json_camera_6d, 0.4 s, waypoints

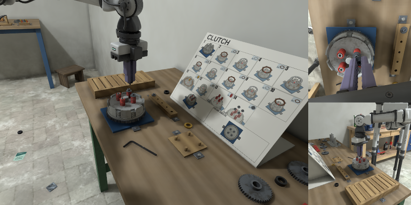R -82 -84 638, -6 86 51, 74 -31 60, 9. Base. Camera 392, 5 -86 -51
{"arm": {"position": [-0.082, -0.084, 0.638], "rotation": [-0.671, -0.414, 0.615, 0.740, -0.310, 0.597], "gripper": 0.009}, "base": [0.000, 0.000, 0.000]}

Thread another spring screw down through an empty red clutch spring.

{"arm": {"position": [-0.119, -0.058, 0.625], "rotation": [-0.784, -0.354, 0.510, 0.618, -0.371, 0.694], "gripper": 0.000}, "base": [0.000, 0.000, 0.000]}
